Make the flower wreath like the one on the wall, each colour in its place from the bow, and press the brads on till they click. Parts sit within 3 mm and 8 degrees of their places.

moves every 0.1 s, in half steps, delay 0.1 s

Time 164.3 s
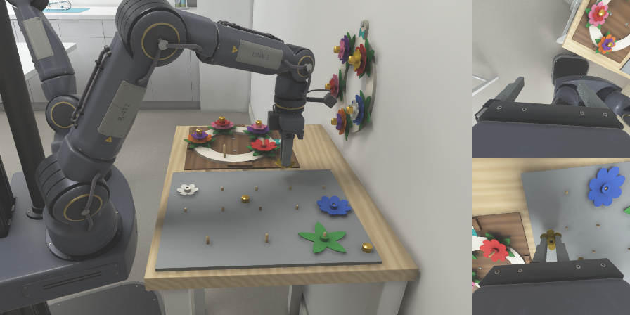C528 R528609442500600500505500400017e466528400 L434563531500600500536500407110e359524517

R470492598
R472494599
R474498589
R478500574
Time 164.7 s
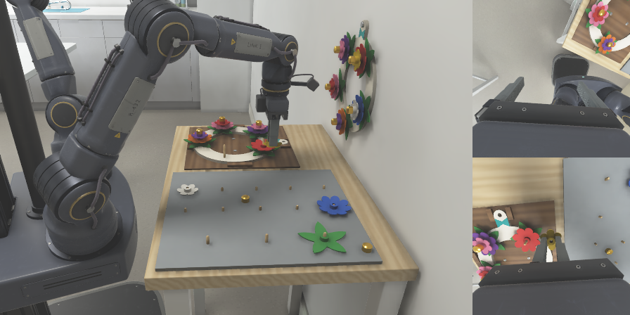C528 R523607463500600499505499400017e467530411 L434563532500600500536500407110e359524517

R485502554
R489502535
R494502515
hold
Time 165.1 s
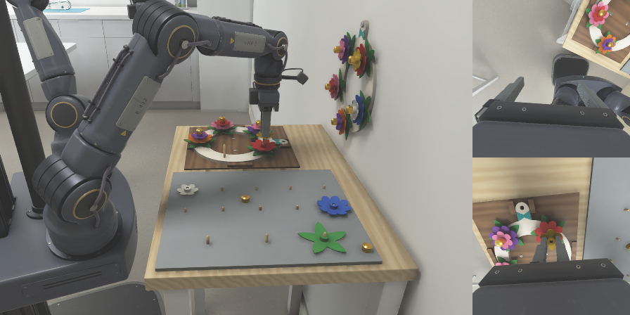C528 R519607476500600499505499400017e468533419 L434563532500600500536500407110e359524517

hold
R499498497
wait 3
R500498496
hold
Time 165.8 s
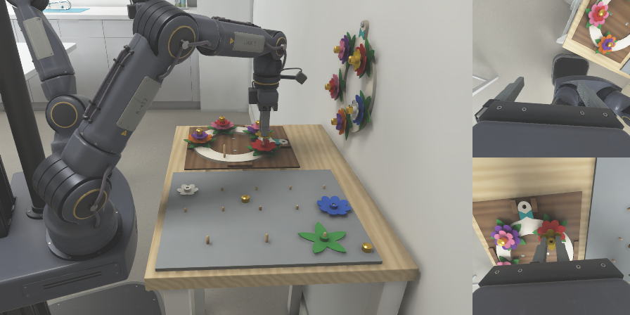C528 R519607476500600500505500400017e468533420 L434563532500600500536500407110e359524517

hold
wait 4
R498504499
R498508499
R498514499
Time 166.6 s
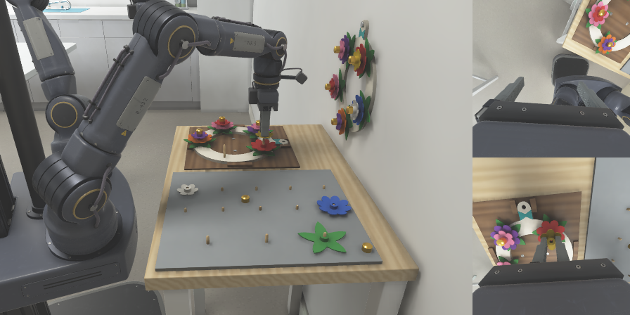C528 R519607476500600500505500400017e468533419 L434563532500600500536500407110e359524517

R498516499
R498520499
R499520497
R499514497
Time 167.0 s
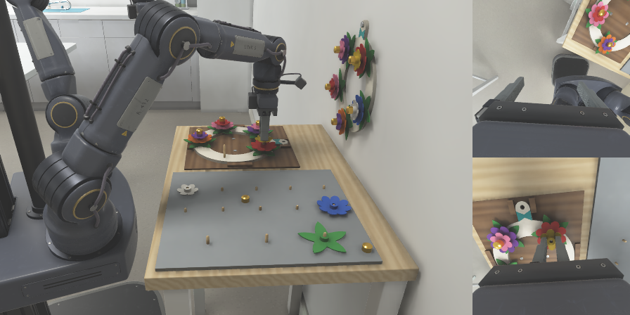C528 R519611476500600500505500400017e468533420 L434563532500600500536500407110e359524517

R499506497501500498506
R498502499
hold
hold
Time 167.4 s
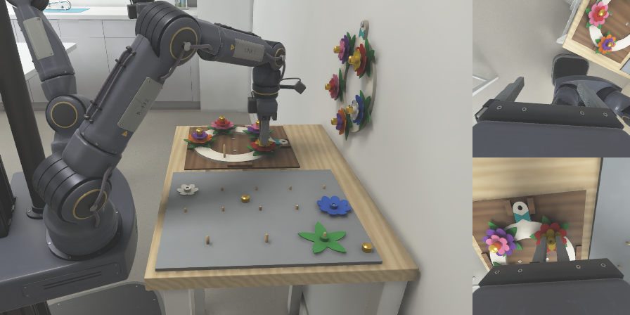C528 R519613476500600500505500400022e469533420 L434563532500600500536500407110e359524517

hold
hold
hold
hold
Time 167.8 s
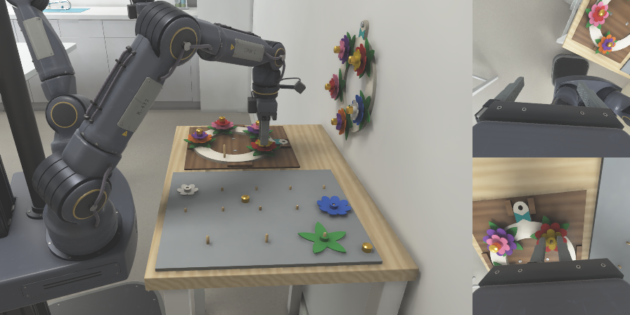C528 R519613476500600500505500400023e469533420 L434563532500600500536500407110e359524517

R499482497
R498468495500500500503
R493468477
R488480453
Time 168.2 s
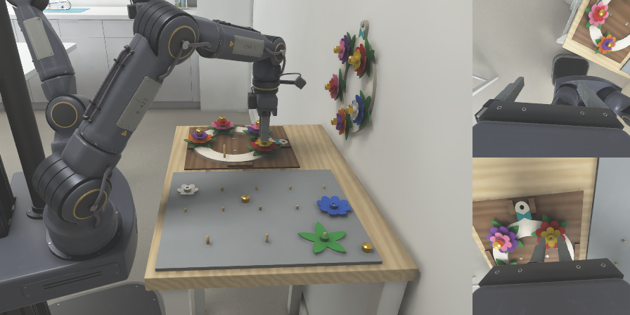C528 R519609476500600500505500400023e468533419 L434563532500600500536500407110e359524517

R484490427
R480494412
R478496403
R478498403
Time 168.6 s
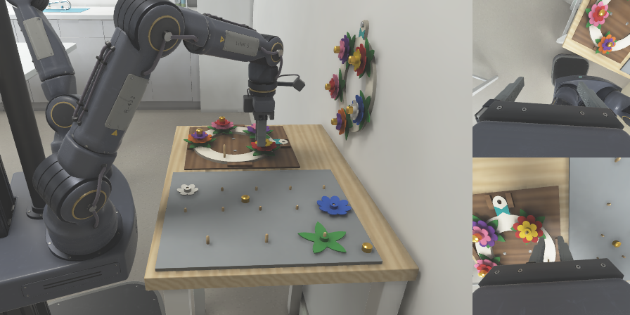C528 R515608460501600500505500400026e463527409 L434563532500600500536500407110e359524517

R478502403
R478506403
R478508403
R479508405
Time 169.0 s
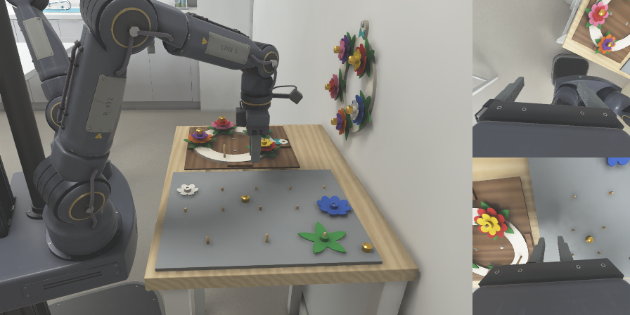C528 R511609440501600500505500400026e455523394 L434563532500600500536500407110e359524517

R480510408
R480512412
R483514429
R487514446
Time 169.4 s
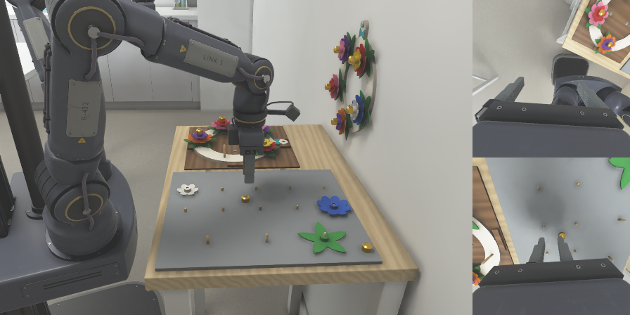C528 R507611421500600500505500400026e447521383 L434563531500600500536500407110e360524517

R492514473
R498514490
R498510499
hold
